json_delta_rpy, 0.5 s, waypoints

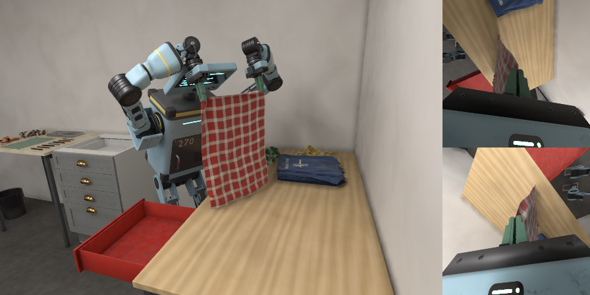R 411 -123 1323, 31 1 -95, -95 0 -31, 3. L 410 208 1327, 31 0 -95, 95 1 31, 3. Base. Camera 1352 -737 1448, -77 57 -29, 60 80 -5

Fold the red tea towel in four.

{"right": {"position": {"x": 32.7, "y": 0.2, "z": -76.8}, "rotation": {"roll": -0.1, "pitch": -0.9, "yaw": 0.0}, "grip": 0.00}, "left": {"position": {"x": 30.5, "y": 0.8, "z": -79.0}, "rotation": {"roll": 0.4, "pitch": -0.7, "yaw": 0.0}, "grip": 0.00}}
